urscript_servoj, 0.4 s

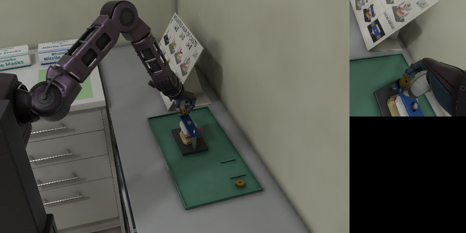R joints 135 35 134 107 -37 -23 -141, 348 -552 104, 0 0 -100, 64 -77 0, 21, tips 12 23 104, 21 56 105, 5 56 105, -8 34 48, -18 34 43. Torso joints 708. Base. Camera -825 -430 903, 82 -6 -57, -9 -100 -3
servoj([2.3515, 0.6196, 2.3310, 1.8597, -0.6389, -0.3989, -2.4625])
rq_move(190)
set_thumb([0.012, 0.023, 0.104])
set_index([0.021, 0.056, 0.105])
set_middle([0.005, 0.056, 0.105])
set_ring([-0.008, 0.034, 0.048])
set_little([-0.018, 0.034, 0.043])
set_torso([0.708])
set_base([0.000, 0.000, 0.0000])

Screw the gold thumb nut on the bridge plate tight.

servoj([2.0327, 0.2939, 2.3107, 1.7211, 0.0281, 0.1397, -1.9483])
rq_move(236)
set_thumb([0.014, 0.037, 0.099])
set_index([0.019, 0.048, 0.102])
set_middle([0.004, 0.050, 0.102])
set_ring([-0.008, 0.035, 0.048])
set_little([-0.018, 0.035, 0.042])
set_base([0.000, 0.000, 0.0002])
